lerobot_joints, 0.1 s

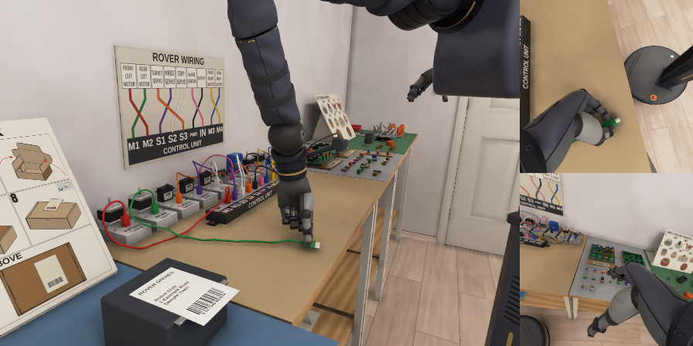R joints 86 82 -90 117 99 -46 14, 466 -274 290, -13 32 -94, 92 39 0, 96, tips 15 -12 123, 21 106 124, 4 106 125, -13 107 122, -28 104 102. L joints -11 96 -61 121 52 -20 18, 127 396 18, -52 12 -84, -70 50 51, 4, tips 15 -33 124, 16 -58 125, 7 -45 63, -10 -42 56, -22 -42 51. Torso joints 813. Base. Camera -440 760 335, 88 -39 -25, -40 -92 2
{"right_j1.pos": 86.0, "right_j2.pos": 82.0, "right_j3.pos": -90.4, "right_j4.pos": 116.7, "right_j5.pos": 98.9, "right_j6.pos": -46.1, "right_j7.pos": 13.7, "right_grip.pos": 100, "right_thumb_x.pos": 15.0, "right_thumb_y.pos": -12.1, "right_thumb_z.pos": 123.1, "right_index_x.pos": 21.1, "right_index_y.pos": 105.7, "right_index_z.pos": 124.2, "right_middle_x.pos": 4.0, "right_middle_y.pos": 106.3, "right_middle_z.pos": 125.3, "right_ring_x.pos": -12.5, "right_ring_y.pos": 106.7, "right_ring_z.pos": 121.6, "right_little_x.pos": -28.1, "right_little_y.pos": 104.4, "right_little_z.pos": 102.2, "left_j1.pos": -11.4, "left_j2.pos": 96.3, "left_j3.pos": -61.3, "left_j4.pos": 121.4, "left_j5.pos": 52.0, "left_j6.pos": -20.1, "left_j7.pos": 17.7, "left_grip.pos": 4, "left_thumb_x.pos": 14.8, "left_thumb_y.pos": -33.1, "left_thumb_z.pos": 124.3, "left_index_x.pos": 15.9, "left_index_y.pos": -58.5, "left_index_z.pos": 125.2, "left_middle_x.pos": 6.8, "left_middle_y.pos": -45.4, "left_middle_z.pos": 62.8, "left_ring_x.pos": -10.3, "left_ring_y.pos": -42.3, "left_ring_z.pos": 56.1, "left_little_x.pos": -21.9, "left_little_y.pos": -41.7, "left_little_z.pos": 50.7, "t1.pos": 813.1, "forward.pos": 0.0, "left.pos": 0.0, "turn_left.pos": 0.0}

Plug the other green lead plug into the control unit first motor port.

{"right_j1.pos": 86.0, "right_j2.pos": 82.0, "right_j3.pos": -90.4, "right_j4.pos": 116.7, "right_j5.pos": 98.9, "right_j6.pos": -46.1, "right_j7.pos": 13.7, "right_grip.pos": 100, "right_thumb_x.pos": 14.9, "right_thumb_y.pos": -12.0, "right_thumb_z.pos": 123.1, "right_index_x.pos": 21.1, "right_index_y.pos": 105.6, "right_index_z.pos": 124.2, "right_middle_x.pos": 3.9, "right_middle_y.pos": 106.3, "right_middle_z.pos": 125.3, "right_ring_x.pos": -12.6, "right_ring_y.pos": 106.7, "right_ring_z.pos": 121.6, "right_little_x.pos": -28.2, "right_little_y.pos": 104.3, "right_little_z.pos": 102.2, "left_j1.pos": -11.5, "left_j2.pos": 96.4, "left_j3.pos": -61.4, "left_j4.pos": 121.2, "left_j5.pos": 51.9, "left_j6.pos": -18.2, "left_j7.pos": 17.5, "left_grip.pos": 5, "left_thumb_x.pos": 15.0, "left_thumb_y.pos": -32.7, "left_thumb_z.pos": 123.5, "left_index_x.pos": 15.8, "left_index_y.pos": -59.7, "left_index_z.pos": 124.6, "left_middle_x.pos": 6.7, "left_middle_y.pos": -45.5, "left_middle_z.pos": 62.7, "left_ring_x.pos": -10.5, "left_ring_y.pos": -42.5, "left_ring_z.pos": 56.0, "left_little_x.pos": -21.5, "left_little_y.pos": -41.7, "left_little_z.pos": 50.5, "t1.pos": 813.1, "forward.pos": 0.0, "left.pos": 0.0, "turn_left.pos": 0.0}
